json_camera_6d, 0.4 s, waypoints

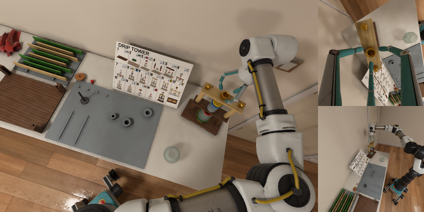R 304 -56 768, -12 36 92, -96 21 -21, 57, tips 0 -35 199, 30 17 199, -30 18 200. Base. Camera 1001, 10 -37 -92
{"arm": {"position": [0.304, -0.056, 0.768], "rotation": [0.270, 0.907, -0.323, -0.956, 0.211, -0.205], "gripper": 0.057, "thumb": [0.000, -0.035, 0.199], "index": [0.030, 0.017, 0.199], "middle": [-0.030, 0.018, 0.200]}, "base": [0.000, 0.000, 0.000]}

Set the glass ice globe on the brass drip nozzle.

{"arm": {"position": [0.255, -0.006, 0.731], "rotation": [0.347, 0.884, -0.314, -0.931, 0.284, -0.229], "gripper": 0.057, "thumb": [0.000, -0.035, 0.199], "index": [0.030, 0.018, 0.199], "middle": [-0.031, 0.019, 0.199]}, "base": [0.001, 0.000, 0.000]}
